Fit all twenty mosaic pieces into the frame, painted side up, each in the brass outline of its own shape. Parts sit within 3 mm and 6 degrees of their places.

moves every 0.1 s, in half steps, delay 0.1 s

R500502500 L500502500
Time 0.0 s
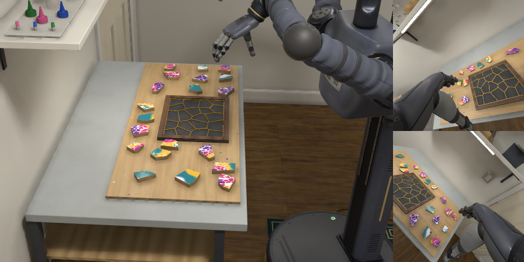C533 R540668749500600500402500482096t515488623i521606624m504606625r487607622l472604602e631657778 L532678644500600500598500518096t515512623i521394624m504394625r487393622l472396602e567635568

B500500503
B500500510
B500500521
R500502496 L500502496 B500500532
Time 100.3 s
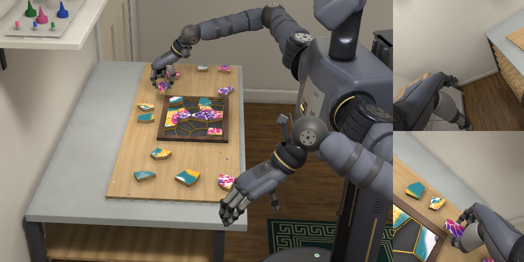C533 R474738701500600500400500495019t515523624i515569625m506544566r490540559l479540553e577679726 L531694478500600500598500519096t515512623i521394624m504394625r487393622l472396602e626676453

R555502374498448500500m500501498l500501498
R557502373500448498500
R557504371500448498500m500501498r499501499
R553508378498450498500
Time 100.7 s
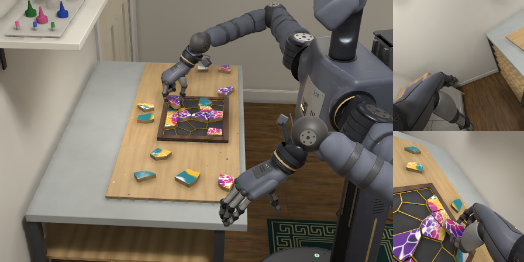C533 R485738673500600501410500457019t515523624i515569625m506545564r490541557l479541551e578678726 L531694478500600500598500519096t515512623i521394624m504394625r487393622l472396602e626676453

R547510392498456500500
R538514418498466500500
R526514445498478500500r500501499
R515512470498488500500
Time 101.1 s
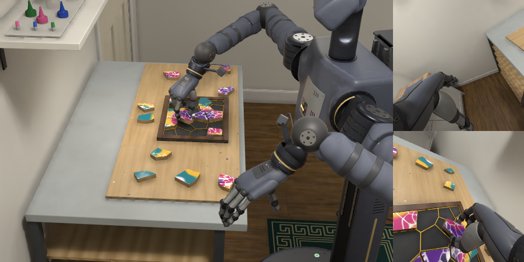C533 R494740652500600500426500433019t515523624i515569625m506545562r490542556l478541551e571678725 L531694478500600500598500519096t515512623i521394624m504394625r487393622l472396602e626676453

R507506489
hold
R502500502500500500500
hold
R500504500
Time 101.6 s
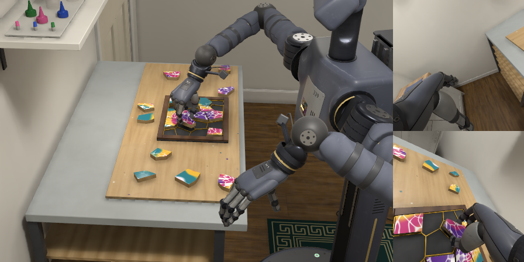C533 R495741650500600500428500430019t515523624i515569625m506545562r490542556l478541551e569678725 L531694478500600500598500519096t515512623i521394624m504394625r487393622l472396602e626676453

R500512500
R500516502
R500516502
R502514500t500505499i501495499
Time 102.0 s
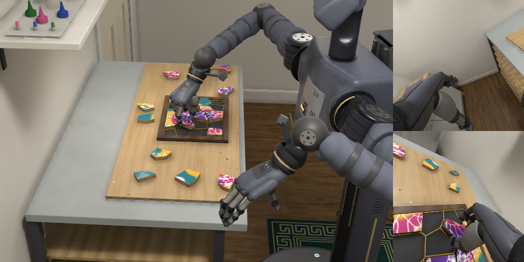C533 R494743650500600500428500430019t515523624i515569625m506545562r490542556l478541551e568678725 L531694478500600500598500519096t515512623i521394624m504394625r487393622l472396602e626676453

R504512500t501500500i500499500
R504508500t500498500i500502500
Rt500497500i500503500
hold
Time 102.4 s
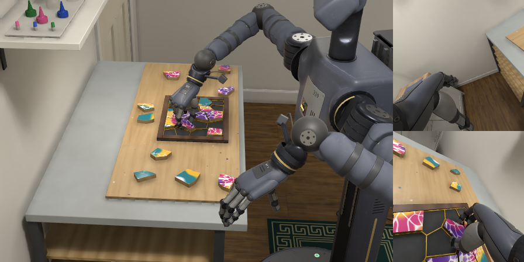C533 R494745650500600500428500430022t515521624i515571625m506545562r490542556l478541551e567678725 L531694478500600500598500519096t515512623i521394624m504394625r487393622l472396602e626676453

hold
Ri500501500m500499505r500500503l500500503
Ri500501500m500498507r500499503l500499503
Ri500501500m500498508r500498507l501498506
R502496500i500501500m500500506r500499504
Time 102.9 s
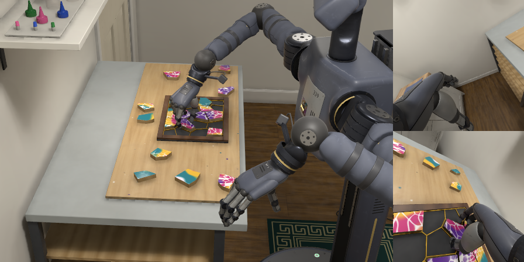C533 R494745650500600500428500430024t515519624i515573625m506544567r490542558l478541553e567678725 L531694478500600500598500519096t515512623i521394624m504394625r487393622l472396602e626676453

R502486500m500500505l500500503
R492478505500506500500t500492500i500509500r500500502l500500502
R475476513500518500500t500488500i500512500m500500502l500500502
R442482522500538500500r500500502
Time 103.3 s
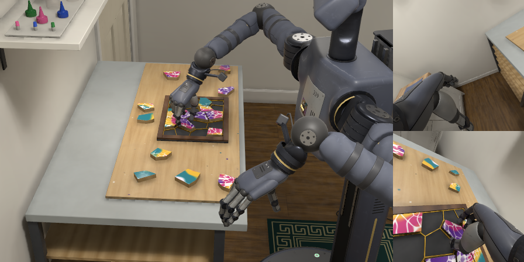C533 R493742650500600500427500432026t515518624i515576625m506543574r490541563l478540558e568678725 L531694478500600500598500519096t515512623i521394624m504394625r487393622l472396602e626676453

R407492536500560500500r500500502
R386500544500572500500
R382510545500574500500
R401516537502562500500
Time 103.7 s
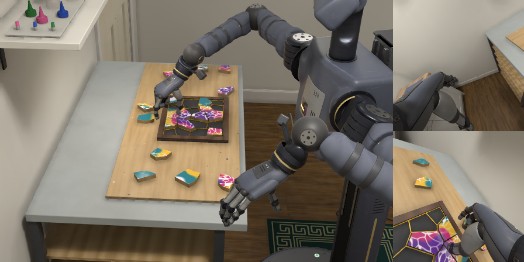C533 R476740657501600499407500465042t515508624i515586625m506543574r490541565l478539559e559678722 L531694478500600500598500519096t515512623i521394624m504394625r487393622l472396602e626676453

R434518525502544502500e432504465
R465514516502524502500e453498475
R489506507500510502500
R500502502
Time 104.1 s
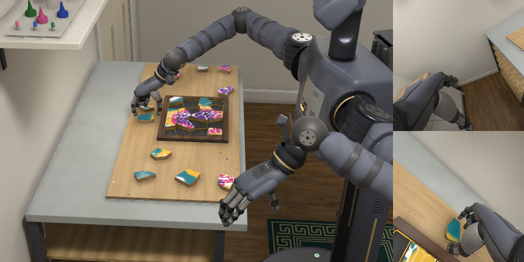C533 R460743663501600499400501498042t515507624i515586625m506543574r490541565l478539559e547678717 L531694478500600500598500519096t515512623i521394624m504394625r487393622l472396602e626676453

hold
hold
hold
R502508500
R502516502502500500500t500506500i500495500
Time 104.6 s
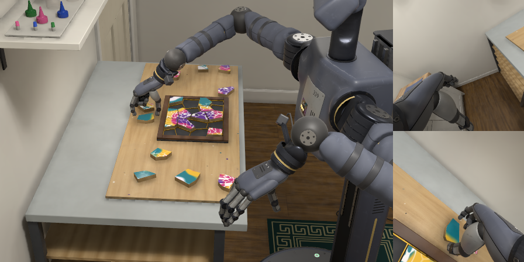C533 R459743663500600499400500499042t515507624i515586625m506543574r490541565l478539559e547678716 L531694478500600500598500519096t515512623i521394624m504394625r487393622l472396602e626676453

R502520502t500507500
R502516500i500494500
R502510500t500504500i500495500
Rt500501500i500498500
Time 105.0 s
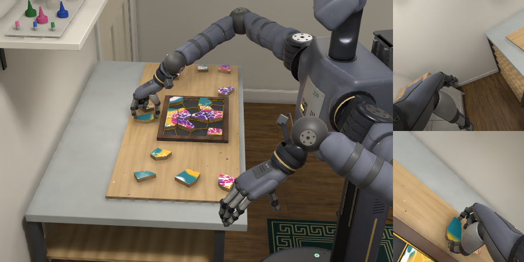C533 R459746663500600500400500499034t515513624i515581625m506543574r490541565l478539559e546679716 L531694478500600500598500519096t515512623i521394624m504394625r487393622l472396602e626676453

Rt500505500i500495500m500500499
R504498500t501510499i501491499m500500497r500500497l501500497
R504486500t501511499i501489499
R504472504t501512499i501488499m500500497r500500497
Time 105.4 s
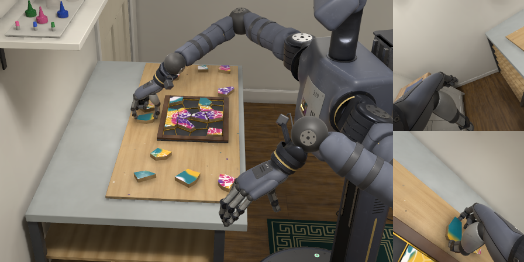C533 R459746663500600500400500499032t515514624i515580625m506543572r490541564l479539558e546679716 L531694478500600500598500519096t515512623i521394624m504394625r487393622l472396602e626676453

R517464510500498500500t501512499i501488499m500500497r500500497l501500498
R535466522500496500500m500500497l500500498
R561476542500494500500m500500497r500500497l500500498
R585488557500494500500m500500497r500500497l500500498
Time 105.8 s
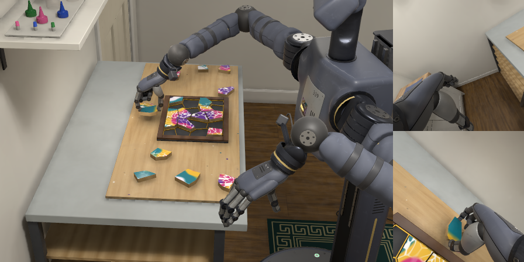C533 R464739667500600500400500497032t515514624i515579625m506543569r490541561l479539555e551678719 L531694478500600500598500519096t515512623i521394624m504394625r487393622l472396602e626676453

R593502565500494500500
R589510561500492500500m500500497r500501498l500501498
R567514543
R541514526500496498500
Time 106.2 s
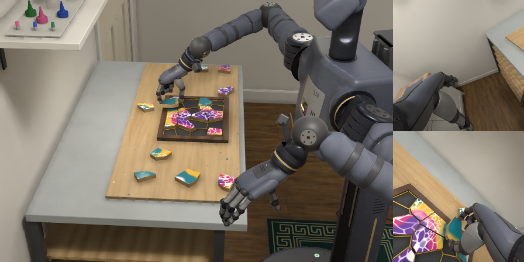C533 R482739679500600501400500492032t515514624i515579625m506543565r490541558l479540553e573677726 L531694478500600500598500519096t515512623i521394624m504394625r487393622l472396602e626676453

R517510512m500501498r499501499l500501499
R507504505
hold
Rm500501499r500501499l500501499
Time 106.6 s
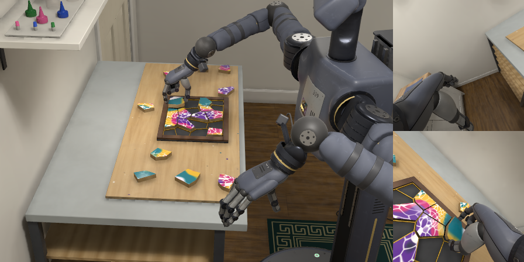C533 R486741682501600501400501491032t515514624i515579625m506544563r490542557l478541552e580677727 L531694478500600500598500519096t515512623i521394624m504394625r487393622l472396602e626676453

R502502500
R500506502
R500512504
R500514502
R502512500t500509499i500491499
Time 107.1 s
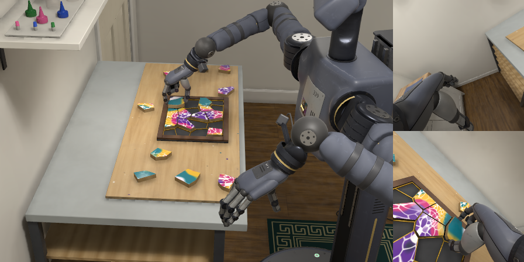C533 R485742682501600500400501491033t515514624i515579625m506545562r490543556l478542551e580677727 L531694478500600500598500519096t515512623i521394624m504394625r487393622l472396602e626676453

R502510500t500503500i500497500
R504508500t500499500i500501500
Rt500498500i500502500
Rt500497500i500503500
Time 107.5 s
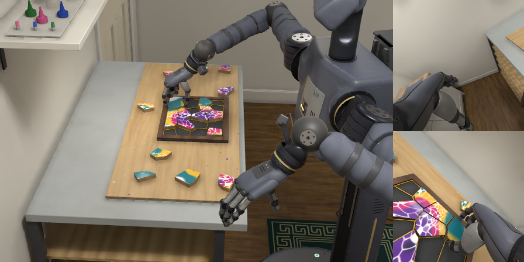C533 R485744682500600501400501491034t515513624i515580625m506545562r490543556l478542551e579677727 L531694478500600500598500519096t515512623i521394624m504394625r487393622l472396602e626676453

R502502502t500497500i500503500
hold
Ri501503500
hold
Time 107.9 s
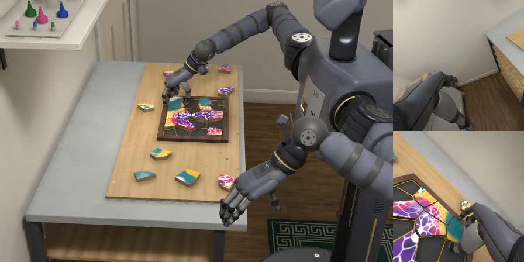C533 R485744682500600500400500491039t515510624i515583625m506545562r490543556l478542551e579677727 L531694478500600500598500519096t515512623i521394624m504394625r487393622l472396602e626676453

Ri501502500
R502494500i500502500
R500484500500498500500t500501500i499500500m500498512r500498510l501497509
R488480499498494500500t500505500i499495500m500498511r500498509l501497508
R470482501498490500500t500510500i500490500m500499506r500499505l501499504
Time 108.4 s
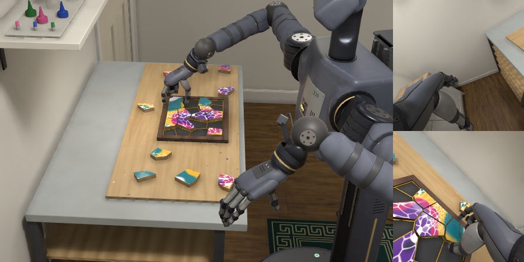C533 R485742682501600500401501490039t515510624i515585625m506543568r490541561l478540555e579677727 L531694478500600500598500519096t515512623i521394624m504394625r487393622l472396602e626676453

R442488502500482500500t500501500i500499500m500501503r500500503l500500502
R422498500500474500500t500498500i500501500
R411508499500472502500r500500502
R418514501500474502500
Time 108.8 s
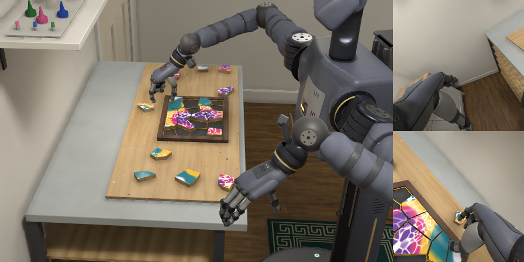C533 R471740682501600500403501475034t515513625i515581625m506544574r490540566l478539559e570677725 L531694478500600500598500519096t515512623i521394624m504394625r487393622l472396602e626676453

R440516500500480502500
R464516500498488502500e441502478
R486512501e462500486
R498504502500498502500e475498491
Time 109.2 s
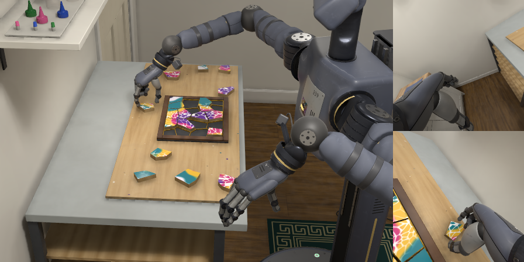C533 R459743682500600499407500463035t515512624i515581625m506544574r490541566l478539559e557678721 L531694478500600500598500519096t515512623i521394624m504394625r487393622l472396602e626676453

hold
hold
hold
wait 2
R506502499
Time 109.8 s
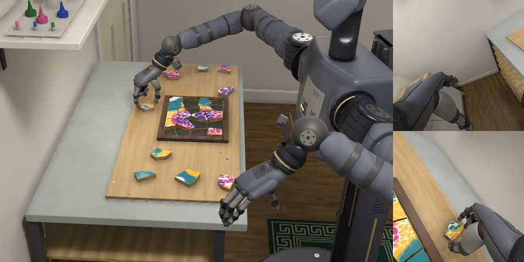C533 R459743682500600499407500463035t515512624i515581625m506544574r490541566l478539559e557678721 L531694478500600500598500519096t515512623i521394624m504394625r487393622l472396602e626676453

hold
hold
hold
R502506500
R502514498500502500500t500505500i500496500
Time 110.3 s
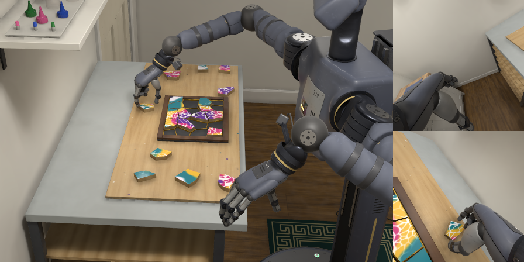C533 R459743682500600499407500463035t515512624i515581625m506544574r490541566l478539559e557678721 L531694478500600500598500519096t515512623i521394624m504394625r487393622l472396602e626676453

R502518498t500506500i500495500
R504514500i500495500
R504508502t500504500i500495500
Rt500504500i500495500
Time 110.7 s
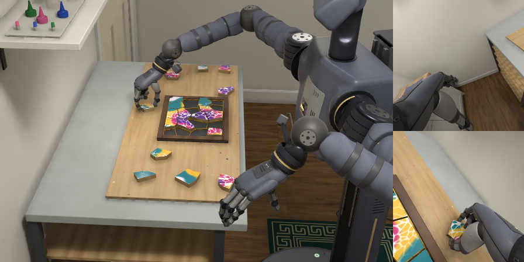C533 R459746682500600499407500463028t515517625i515577625m506544574r490541566l478539559e556678721 L531694478500600500598500519096t515512623i521394624m504394625r487393622l472396602e626676453

Rt500501500i500498500
R502500500t500505499i500495499m500500499r500500499
R502486500t500509498i501490498m500500497r500500497l501500497
R504472498t501511498i502488498
R513464489500504500500m500500497r500500497
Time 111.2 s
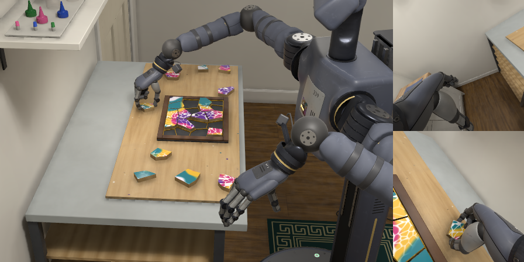C533 R459745682500600499407500463026t515518624i515575625m506544573r490541565l479539559e556678721 L531694478500600500598500519096t515512623i521394624m504394625r487393622l472396602e626676453

R523464473502508500500t501512498i501488498m500500497r500500497l501501498
R541474451500516500500m500500497l501501498
R557486432500524500500m500500497r500500497l500500498
R570496416500528500500m500500497l500500498
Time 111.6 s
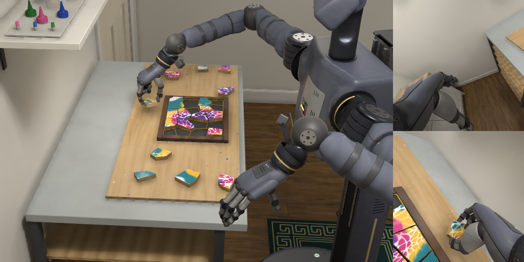C533 R464738676500600500405500469025t515519624i515574625m506544569r490541561l479540555e560677722 L531694478500600500598500519096t515512623i521394624m504394625r487393622l472396602e626676453

R577500407500530500500m500500497r500501497l500500498
R578502403500532498500
R576504405500534498500m500500497r500501498l500501498
R569510414498530500500e424502464
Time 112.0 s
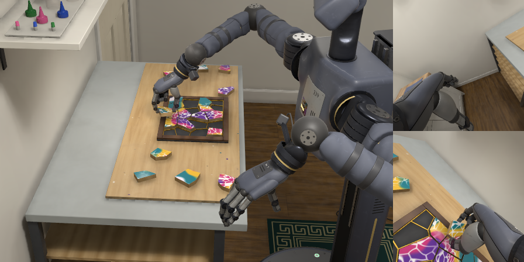C533 R479738657500600500400500491025t515519624i515574625m506544565r490541558l479540553e558678722 L531694478500600500598500519096t515512623i521394624m504394625r487393622l472396602e626676453

R558512425498526500500m500501498r500501498
R543514447500518500500
R529516469500512498500
R515510486
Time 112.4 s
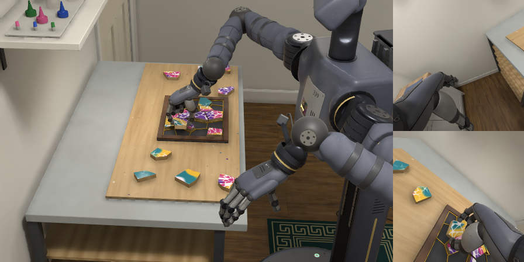C533 R491740641499600500400499509026t515519624i515574625m506545563r490542556l478541551e546679716 L531694478500600500598500519096t515512623i521394624m504394625r487393622l472396602e626676453

hold
hold
hold
hold
hold
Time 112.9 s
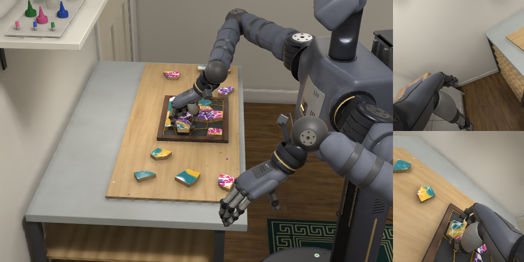C533 R492741639500600500401500512026t515519624i515574625m506545563r490542556l478541551e544679714 L531694478500600500598500519096t515512623i521394624m504394625r487393622l472396602e626676453

R502502502
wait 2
R502502500
hold
R502502500
R502508500500498500500
R500514498500496500500
R502516498
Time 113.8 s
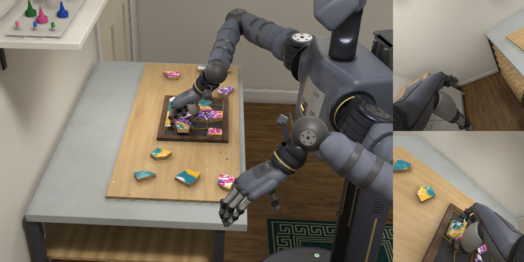C533 R492741639500600500401500511026t515519624i515574625m506545563r490542556l478541551e544679714 L531694478500600500598500519096t515512623i521394624m504394625r487393622l472396602e626676453

R502516500t500509499i501491499l500501500
R502512500t500503500i500497500l500501500
R502508500t500499500i500501500l500499500
Rt500498500i500502500l500499500
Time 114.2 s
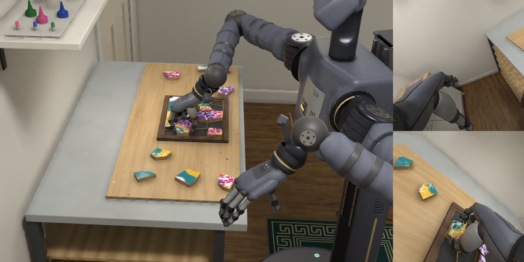C533 R492744639501600500401501510026t515518624i515575625m506545563r490542556l478542551e543680714 L531694478500600500598500519096t515512623i521394624m504394625r487393622l472396602e626676453

R502504502t500497500i500503500
R502502502t500497500
Rt500498500i500502500m500500501r500500501l501500501
Rm500499505r500500503l500500503
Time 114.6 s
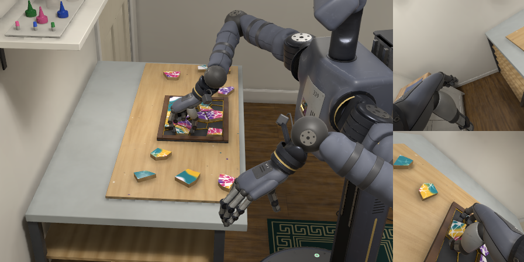C533 R492745639500600500401501510031t515515624i515578625m506545563r490542556l478541551e543681714 L531694478500600500598500519096t515512623i521394624m504394625r487393622l472396602e626676453

Ri500501500m500500506r500499503l500499503
R502500500m500500506r500498506l501499505
R502490500m500500506r500500504l501500503
R502480498t500505500i500496500m500499506r500499506l501499505
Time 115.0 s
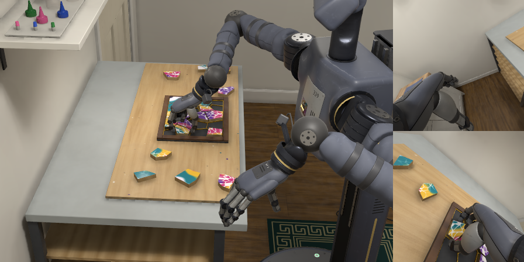C533 R492745639501600500401501510032t515514624i515579625m506545569r490541561l479540556e543680714 L531694478500600500598500519096t515512623i521394624m504394625r487393622l472396602e626676453

R497476488500506500500t500504500i501496500m500499503
R489478471500516500500t500508499i501492499m500500499r500500501l500500501
R476486446500530500500t500501500i500498500m500500501r500500501l500500501
R466492423500540500500t500504499i500495499m499500500r499500500l500500499e388500395
